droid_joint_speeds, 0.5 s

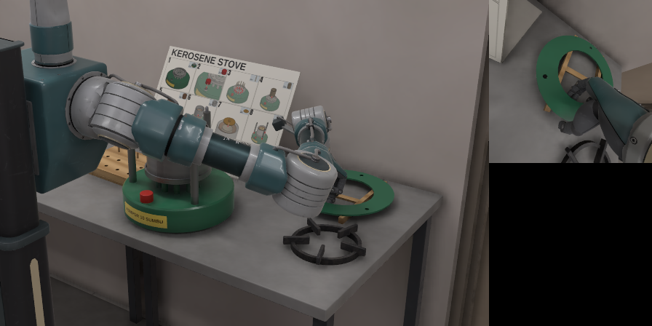R joints 51 57 -58 96 55 -73 44, 556 -280 23, -25 4 -97, 96 -15 -25, 57, tips 15 10 124, 23 83 125, 6 83 125, -10 40 66, -21 39 59. Torso joints 620. Base. Camera -864 -1085 840, 75 53 -40, 58 -81 1

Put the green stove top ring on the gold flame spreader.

[0.00, 0.00, 0.00, 0.00, 0.00, 0.00, 0.00, 0.56, 0.000, 0.015, 0.000, 0.001, -0.016, 0.000, 0.000, -0.018, 0.000, 0.000, 0.000, 0.000, 0.000, 0.000, 0.000, 0.000, 0.000, 0.000, 0.000]
